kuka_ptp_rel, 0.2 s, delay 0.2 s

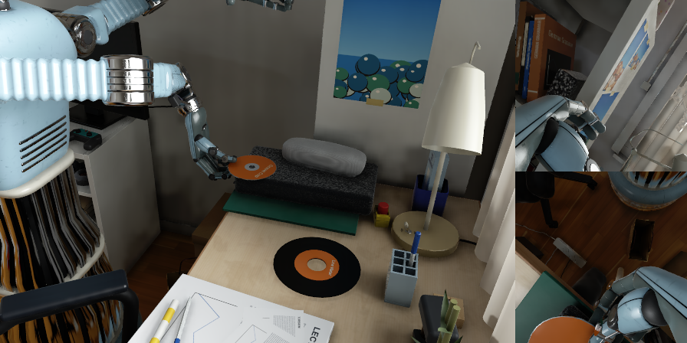R joints 105 -2 -92 83 61 -86 -69, 482 199 63, 99 -1 -16, -16 -10 -98, 10, tips 16 78 124, 24 104 127, 7 105 127, -11 105 123, -28 108 106. L joints 11 95 33 134 57 -57 130, 535 250 452, 55 -76 -35, -82 -58 -3, 108, tips 16 -23 126, 25 -155 127, 6 -155 127, -11 -156 122, -28 -156 103. Torso joints 285. Camera 841 -739 642, -25 82 -52, 95 30 1

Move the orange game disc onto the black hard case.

R: PTP_REL {A1 -0.07, A2 0.99, A3 -0.03, A4 4.40, A5 -0.23, A6 -1.65, A7 2.99}
R: GRIP(21.5)
R: SET_thumb({thumb_x 0.0, thumb_y -2.5, thumb_z -0.6})
L: PTP_REL {A1 0.05, A2 0.18, A3 -0.16, A4 -0.02, A5 -0.06, A6 0.09, A7 0.17}
